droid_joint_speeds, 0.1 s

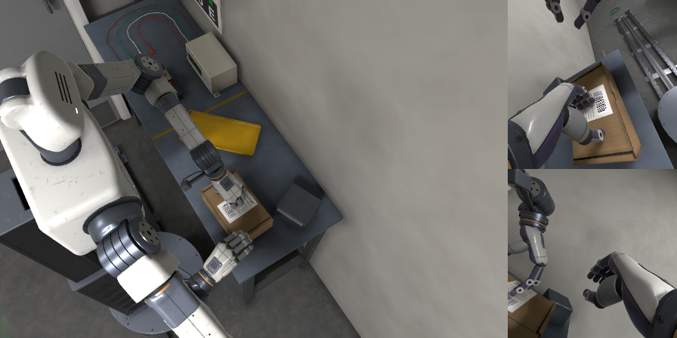R joints 26 65 -113 117 -96 -90 129, 320 -232 1008, 86 18 -48, 46 14 88, 22, tips 14 29 124, 20 65 125, 4 66 125, -12 66 122, -27 68 110. L joints 49 21 -93 103 39 -55 15, 365 -65 904, 1 14 -99, -27 95 13, 57, tips 15 -11 124, 21 -84 125, 4 -82 125, -13 -83 122, -27 -85 109. Torso joints 880. Base. Camera 149 -541 2230, 24 36 -90, 85 -53 2

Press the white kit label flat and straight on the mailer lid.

[0.00, 0.00, 0.00, 0.00, 0.00, 0.00, -0.01, 0.77, 0.000, 0.000, 0.000, 0.000, 0.000, 0.000, 0.000, 0.000, 0.000, 0.000, 0.000, 0.000, 0.000, 0.000, 0.000, -0.04, 0.02, 0.00, 0.25, -0.14, -0.18, 0.17, 0.40, 0.000, 0.000, 0.000, -0.008, 0.019, -0.006, 0.000, 0.000, 0.000, 0.000, 0.000, 0.000, 0.000, 0.000, 0.000, 0.001, 0.000, 0.000, 0.00]
